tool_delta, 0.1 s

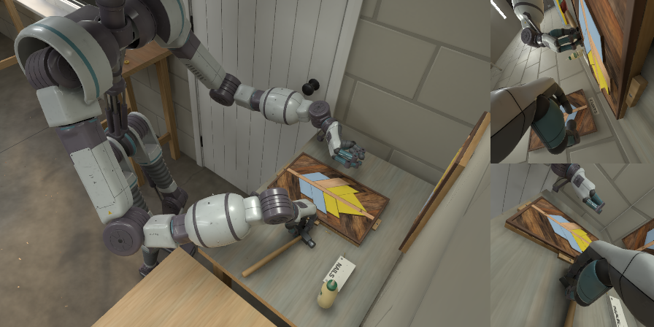R 209 1016 664, 11 99 -8, 80 -4 60, 14, tips 21 39 153, 33 73 154, 10 75 155. L 442 904 880, 85 12 -51, 49 15 86, 6, tips 24 -39 133, 26 -77 135, 9 -54 92. Base. Camera 1897, 2 73 69, 100 -3 0

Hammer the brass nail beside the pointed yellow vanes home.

R500500500500500500486t504536485i497484494m498482491 L500500500500500500501t500500500i500500500m500500500 B500500500
